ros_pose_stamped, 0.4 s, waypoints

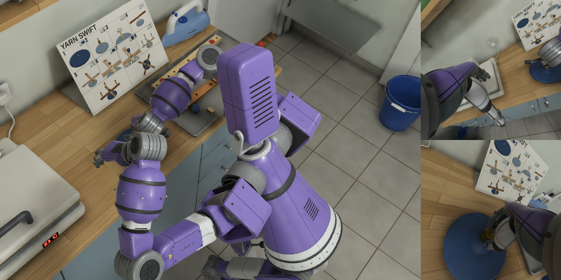R 519 8 67, 0 0 -100, 78 -62 0, 30, tips 11 23 124, 25 67 125, 6 68 125, -10 43 56. L 375 280 336, 0 0 -100, -100 0 0, 96, tips 15 12 123, 21 -106 124, 4 -106 125, -13 -107 122. Base. Camera -130 843 1465, 25 -55 -80, -86 -50 8
right_pose: {position: {x: 0.5188, y: 0.0083, z: 0.0673}, orientation: {x: 0.901, y: 0.435, z: 0.000, w: 0.003}}
right_gripper: {position: 0.0296}
right_thumb: {thumb_x: 0.0109, thumb_y: 0.0233, thumb_z: 0.1238}
right_index: {index_x: 0.0247, index_y: 0.0673, index_z: 0.1251}
right_middle: {middle_x: 0.0056, middle_y: 0.0684, middle_z: 0.1251}
right_ring: {ring_x: -0.0102, ring_y: 0.0427, ring_z: 0.0563}
left_pose: {position: {x: 0.3751, y: 0.2796, z: 0.3360}, orientation: {x: 0.707, y: -0.707, z: 0.000, w: 0.001}}
left_gripper: {position: 0.0960}
left_thumb: {thumb_x: 0.0150, thumb_y: 0.0121, thumb_z: 0.1230}
left_index: {index_x: 0.0211, index_y: -0.1057, index_z: 0.1242}
left_middle: {middle_x: 0.0040, middle_y: -0.1062, middle_z: 0.1253}
left_ring: {ring_x: -0.0125, ring_y: -0.1069, ring_z: 0.1216}
base: {forward: 0.0000, left: 0.0000, turn_left: 0.000}

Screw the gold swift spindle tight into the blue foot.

right_pose: {position: {x: 0.5181, y: 0.0073, z: 0.0673}, orientation: {x: 0.723, y: 0.691, z: -0.001, w: 0.004}}
right_gripper: {position: 0.0335}
right_thumb: {thumb_x: 0.0149, thumb_y: 0.0219, thumb_z: 0.1240}
right_index: {index_x: 0.0239, index_y: 0.0710, index_z: 0.1251}
right_middle: {middle_x: 0.0066, middle_y: 0.0714, middle_z: 0.1251}
right_ring: {ring_x: -0.0102, ring_y: 0.0410, ring_z: 0.0644}
left_pose: {position: {x: 0.3754, y: 0.2792, z: 0.3359}, orientation: {x: 0.707, y: -0.707, z: 0.000, w: 0.000}}
base: {forward: -0.0002, left: -0.0001, turn_left: 0.000}
